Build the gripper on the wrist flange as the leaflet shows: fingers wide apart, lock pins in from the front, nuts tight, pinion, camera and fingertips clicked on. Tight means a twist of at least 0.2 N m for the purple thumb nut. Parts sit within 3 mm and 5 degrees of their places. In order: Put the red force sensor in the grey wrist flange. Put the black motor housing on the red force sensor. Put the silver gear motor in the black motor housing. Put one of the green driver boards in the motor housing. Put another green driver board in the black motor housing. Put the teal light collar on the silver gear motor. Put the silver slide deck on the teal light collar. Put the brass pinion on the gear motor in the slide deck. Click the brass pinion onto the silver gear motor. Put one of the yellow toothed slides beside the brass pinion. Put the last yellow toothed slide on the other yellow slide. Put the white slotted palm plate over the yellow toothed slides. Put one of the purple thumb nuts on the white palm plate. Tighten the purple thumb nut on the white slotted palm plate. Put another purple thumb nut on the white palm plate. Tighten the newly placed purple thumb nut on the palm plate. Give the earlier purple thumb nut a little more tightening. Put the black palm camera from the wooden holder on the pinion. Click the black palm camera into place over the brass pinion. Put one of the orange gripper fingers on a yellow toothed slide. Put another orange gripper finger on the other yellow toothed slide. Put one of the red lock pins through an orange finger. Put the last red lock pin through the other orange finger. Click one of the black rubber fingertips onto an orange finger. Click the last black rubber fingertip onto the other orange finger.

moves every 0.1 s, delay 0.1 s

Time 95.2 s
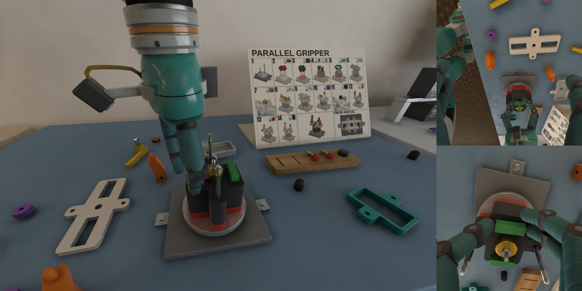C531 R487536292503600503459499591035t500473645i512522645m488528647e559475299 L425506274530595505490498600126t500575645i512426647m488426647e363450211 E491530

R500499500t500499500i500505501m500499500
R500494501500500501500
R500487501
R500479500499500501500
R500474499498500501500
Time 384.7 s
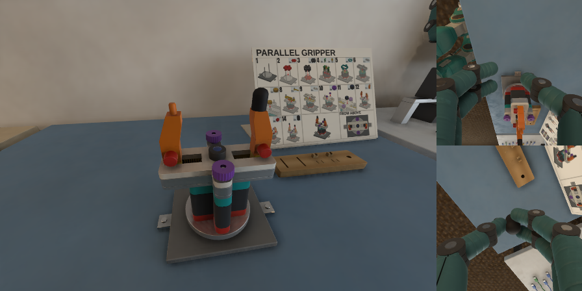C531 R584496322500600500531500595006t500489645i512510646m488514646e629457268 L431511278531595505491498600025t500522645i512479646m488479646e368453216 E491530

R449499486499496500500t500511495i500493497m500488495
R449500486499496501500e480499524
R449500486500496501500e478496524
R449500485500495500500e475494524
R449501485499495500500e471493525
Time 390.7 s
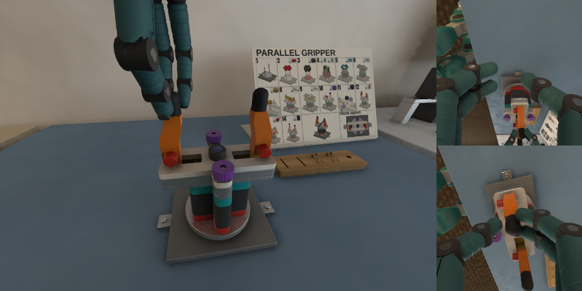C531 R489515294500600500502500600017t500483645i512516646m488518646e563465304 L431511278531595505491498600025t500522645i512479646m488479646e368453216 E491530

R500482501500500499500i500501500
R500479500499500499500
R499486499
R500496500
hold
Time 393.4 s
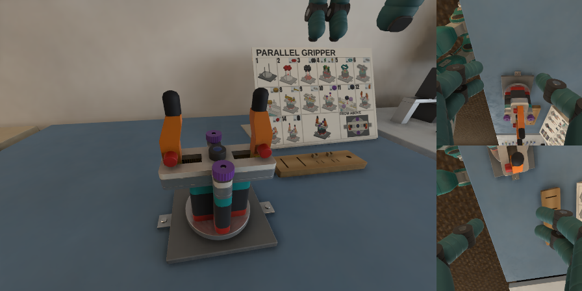C531 R532498296500600499502501600059t500461646i512538646m488538646e605453290 L431511278531595505491498600059t500539645i512463646m488462646e368453216 E491530

hold
hold
hold
hold
hold
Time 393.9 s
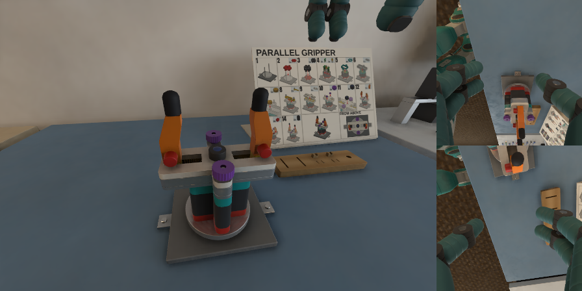C531 R532498296500600499502501600059t500461646i512538646m488538646e605453290 L431511278531595505491498600059t500539645i512463646m488462646e368453216 E491530

done
